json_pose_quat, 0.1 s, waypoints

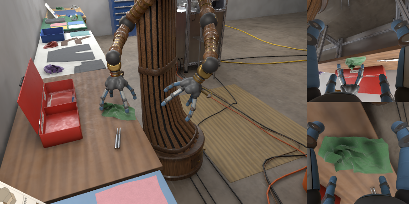R -104 -566 906, -1 0 -100, 87 -50 -1, 195, tips 0 -109 179, 110 0 179, 0 109 179, -110 0 179. L 244 -494 943, -53 -20 -82, 79 -46 -40, 195, tips 0 109 179, 110 0 179, 0 -110 179, -110 0 179. Base. Camera 654 -1505 1599, -42 75 -51, 88 47 -3
{"right": {"position": [-0.104, -0.566, 0.906], "rotation": [0.003, -0.865, -0.502, 0.005], "gripper": 0.195, "thumb": [0.000, -0.109, 0.179], "index": [0.110, 0.000, 0.179], "middle": [0.000, 0.109, 0.179], "ring": [-0.110, 0.000, 0.179]}, "left": {"position": [0.244, -0.494, 0.943], "rotation": [0.062, -0.804, -0.514, 0.292], "gripper": 0.195, "thumb": [0.000, 0.109, 0.179], "index": [0.110, 0.000, 0.179], "middle": [0.000, -0.110, 0.179], "ring": [-0.110, 0.000, 0.179]}, "base": [0.000, 0.000, 0.000]}

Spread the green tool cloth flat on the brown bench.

{"right": {"position": [-0.107, -0.569, 0.920], "rotation": [-0.001, -0.865, -0.502, 0.003], "gripper": 0.189, "thumb": [0.000, -0.106, 0.179], "index": [0.105, 0.000, 0.180], "middle": [0.000, 0.105, 0.180], "ring": [-0.105, 0.000, 0.180]}, "base": [0.000, 0.000, -0.001]}
